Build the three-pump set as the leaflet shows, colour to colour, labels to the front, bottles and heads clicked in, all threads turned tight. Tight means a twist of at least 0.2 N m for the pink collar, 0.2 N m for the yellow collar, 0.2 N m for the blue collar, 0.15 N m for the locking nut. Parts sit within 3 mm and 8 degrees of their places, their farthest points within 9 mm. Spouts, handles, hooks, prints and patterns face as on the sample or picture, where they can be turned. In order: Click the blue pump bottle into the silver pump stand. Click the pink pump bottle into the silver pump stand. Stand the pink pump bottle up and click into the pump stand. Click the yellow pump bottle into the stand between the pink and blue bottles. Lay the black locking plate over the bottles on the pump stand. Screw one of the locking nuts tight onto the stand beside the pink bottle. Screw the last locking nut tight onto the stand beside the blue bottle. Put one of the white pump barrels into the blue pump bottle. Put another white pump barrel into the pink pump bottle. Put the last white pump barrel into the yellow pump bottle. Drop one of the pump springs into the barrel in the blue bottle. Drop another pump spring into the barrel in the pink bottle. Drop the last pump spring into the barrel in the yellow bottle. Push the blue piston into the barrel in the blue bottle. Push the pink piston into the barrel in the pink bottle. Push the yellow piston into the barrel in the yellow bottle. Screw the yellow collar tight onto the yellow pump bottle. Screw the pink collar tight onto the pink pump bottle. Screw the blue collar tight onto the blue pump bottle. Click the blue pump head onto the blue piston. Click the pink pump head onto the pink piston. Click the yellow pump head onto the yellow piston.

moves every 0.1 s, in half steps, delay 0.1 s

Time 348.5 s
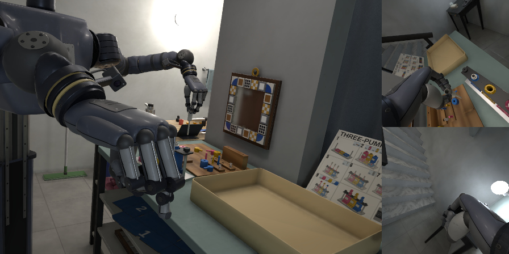C513 R499538326538590481580457458000t521544580i518547624m506544575r490540566l478539560e380501339 L507549554501600500442500582011t515468624i523442625m506440626r490457556l478458551e424519602

L459498481498538501500t499489497m500509496
L458498479500538500500
L454498477500538500500
L443500473499534503500e486512498
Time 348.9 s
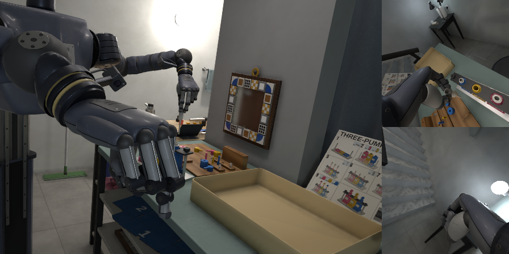C513 R499538326538590481580457458000t521544580i518547624m506544575r490540566l478539560e380501339 L497548549501600500471500596011t514468624i523443625m506440626r490457556l478458551e423519602

L438502472499528503500
L452508478500518500500
L471514488t502489497i500503500
L487512496
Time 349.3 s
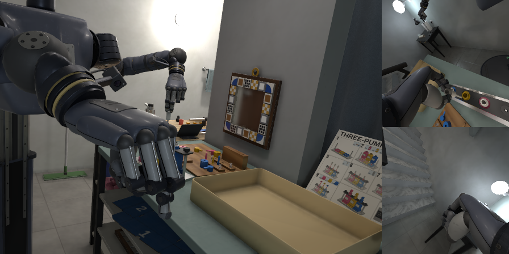C513 R499538326538590481580457458000t521544580i518547624m506544575r490540566l478539560e380501339 L485549544500600500492500600011t513468624i523443625m506440626r490457556l478458551e419521601

hold
Lt500491497i499502499m499508496
L502500499t500492498
Lt500494498i500501499m500507496
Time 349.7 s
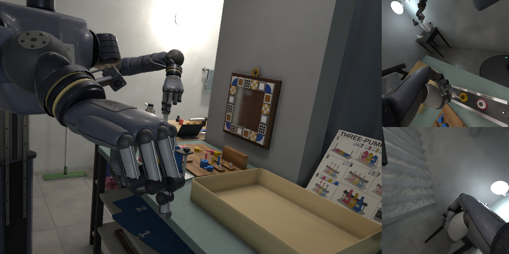C513 R499538326538590481580457458000t521544580i518547624m506544575r490540566l478539560e380501339 L484551543500600500492500600011t514468624i524443626m506440626r490457556l478458551e417522601

Lt500492498i500502499
L500502500t500490497i500503499m500508496
L500518500496500505500t501488497
L502536499491500509500m499509496
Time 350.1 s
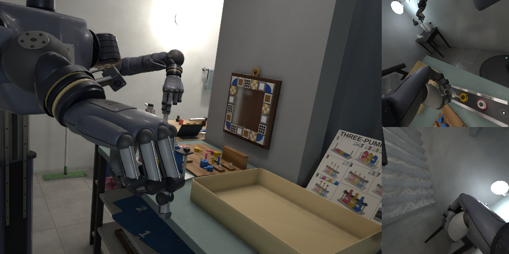C513 R499538326538590481580457458000t521544580i518547624m506544575r490540566l478539560e380501339 L484551543500600500492500600012t514468624i524443625m507440626r490457556l478458551e417522601

L502550499492500506500
L500560500i499503499e495508496
L498560501e493512495
L500554500500500500500e496508497
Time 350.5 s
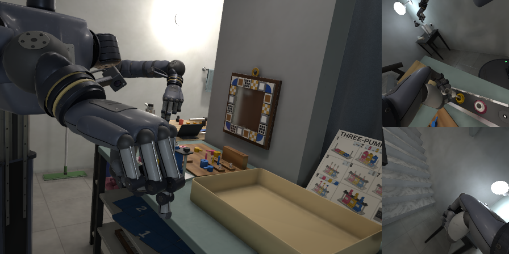C513 R499538326538590481580457458000t521544580i518547624m506544575r490540566l478539560e380501339 L484559542496600495492505600011t515467624i524442625m506440626r490457556l478458551e416522601

L500544500e499506498
L500534500
L500528500t500490497
L500528500
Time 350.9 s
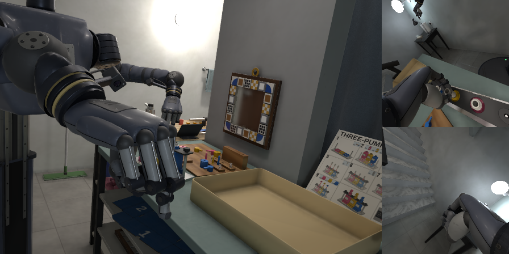C513 R499538326538590481580457458000t521544580i518547624m506544575r490540566l478539560e380501339 L484571542495600495492505600011t515467624i524442625m506440626r490457556l478458551e416524600

L498528501
L500524500
L500514500
Lt501490497
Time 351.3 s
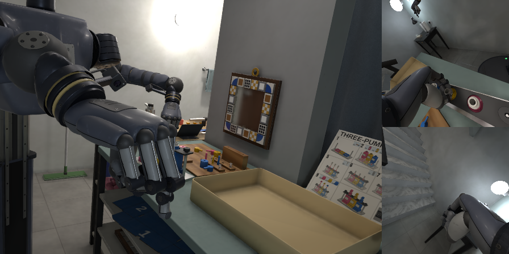C513 R499538326538590481580457458000t521544580i518547624m506544575r490540566l478539560e380501339 L484577543495600495492505600011t514468624i524442625m506440626r490457556l478458551e416524600

hold
hold
hold
Lt500492498i500502499m500507497
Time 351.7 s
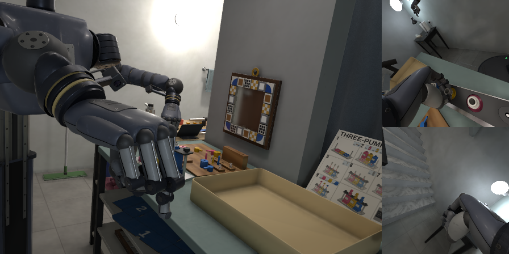C513 R499538326538590481580457458000t521544580i518547624m506544575r490540566l478539560e380501339 L484578543495600495492505600011t515468624i524442625m506440626r490457556l478458551e416524600

Lt500497499i500501500m500502499
Lt500501500i500499500m500499500
Lt500502500i500498500m500498500
Lt500503500i500497500m500496500
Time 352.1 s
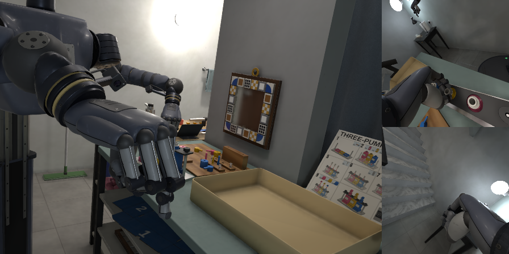C513 R499538326538590481580457458000t521544580i518547624m506544575r490540566l478539560e380501339 L484578543496600495492505600013t514469624i524441625m506440626r490457556l478458551e416524600

Lt500504500i500496500m500495500
Lt500506500i500493500m500494500r500501502l501502502
Lt501504500i500494500r500502506l500501503
Lt501501500r500501505l501502506
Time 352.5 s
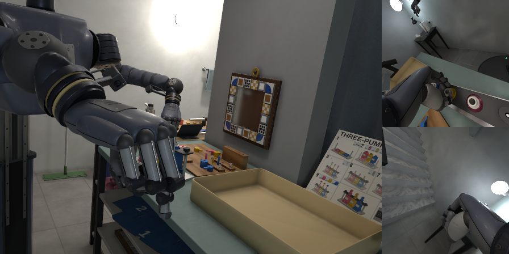C513 R499538326538590481580457458000t521544580i518547624m506544575r490540566l478539560e380501339 L484578543495600495492505600022t514473624i524437625m506434626r490458557l478459552e416524600

hold
L500498500r500500502l500500503
L500486500r500500502l500500502
L500472500502500499500m500500499r500500502e497500499
